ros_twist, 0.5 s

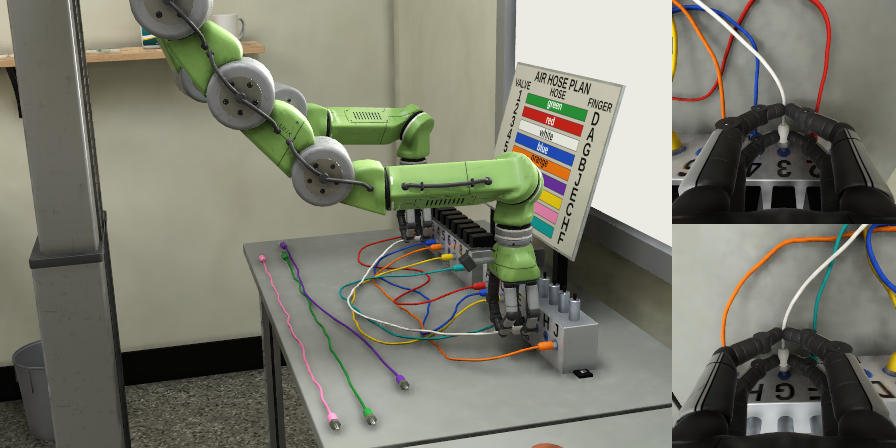R 591 -275 847, 0 0 -100, 1 100 0, 0, tips 18 -7 144, 18 6 143, -18 11 145, -18 -12 145. L 595 268 846, 0 0 -100, 2 100 0, 0, tips 19 7 144, 18 -6 143, -18 -11 145, -18 11 145. Base. Camera 26 -1530 1429, 20 94 -28, 97 -22 -4

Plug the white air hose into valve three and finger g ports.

right_twist: {linear: {x: 0.022, y: 0.000, z: 0.003}, angular: {x: 0.00, y: 0.00, z: 0.00}}
right_gripper: {position: 0.000}
right_thumb: {thumb_x: 0.000, thumb_y: 0.000, thumb_z: 0.000}
right_index: {index_x: 0.000, index_y: 0.000, index_z: 0.000}
right_middle: {middle_x: 0.000, middle_y: 0.000, middle_z: 0.000}
right_ring: {ring_x: 0.000, ring_y: 0.000, ring_z: 0.000}
left_twist: {linear: {x: 0.022, y: 0.000, z: 0.002}, angular: {x: 0.00, y: 0.00, z: 0.00}}
left_gripper: {position: 0.000}
left_thumb: {thumb_x: 0.000, thumb_y: 0.000, thumb_z: 0.000}
left_index: {index_x: 0.000, index_y: 0.000, index_z: 0.000}
left_middle: {middle_x: 0.000, middle_y: 0.000, middle_z: 0.000}
left_ring: {ring_x: 0.000, ring_y: 0.000, ring_z: 0.000}
cmd_vel: {linear: {x: -0.001, y: 0.000}, angular: {z: 0.000}}
